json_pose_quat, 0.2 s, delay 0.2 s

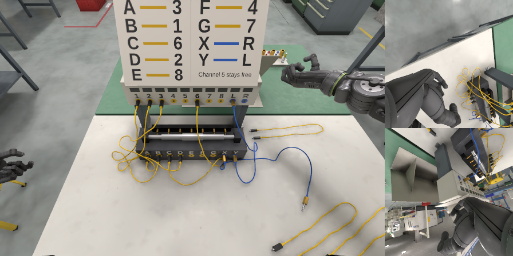R 608 -307 372, 97 11 22, 6 76 -64, 23, tips 13 15 90, 13 64 91, 5 36 62, -8 34 56, -18 33 50. L 357 441 239, 36 -92 -16, 0 -18 98, 23, tips 14 -15 91, 14 -64 92, 6 -37 62, -8 -34 55, -18 -33 50. Base. Head 0 53. Camera 127 0 678, 61 0 -80, 0 -100 0
{"right": {"position": [0.608, -0.307, 0.372], "rotation": [0.746, -0.251, 0.570, -0.234], "gripper": 0.023, "thumb": [0.013, 0.015, 0.090], "index": [0.013, 0.064, 0.091], "middle": [0.005, 0.036, 0.062], "ring": [-0.008, 0.034, 0.056], "little": [-0.018, 0.033, 0.050]}, "left": {"position": [0.357, 0.441, 0.239], "rotation": [0.631, 0.754, 0.115, 0.140], "gripper": 0.023, "thumb": [0.014, -0.015, 0.091], "index": [0.014, -0.064, 0.092], "middle": [0.006, -0.037, 0.062], "ring": [-0.008, -0.034, 0.055], "little": [-0.018, -0.033, 0.050]}, "base": [0.000, 0.000, 0.000], "head": [-0.002, 0.919]}

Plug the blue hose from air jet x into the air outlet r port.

{"right": {"position": [0.617, -0.377, 0.357], "rotation": [0.686, -0.105, 0.668, -0.270], "middle": [0.006, 0.036, 0.062], "ring": [-0.009, 0.033, 0.056], "little": [-0.017, 0.033, 0.050]}, "left": {"gripper": 0.024, "thumb": [0.013, -0.014, 0.091], "index": [0.014, -0.064, 0.091], "ring": [-0.009, -0.034, 0.054]}}
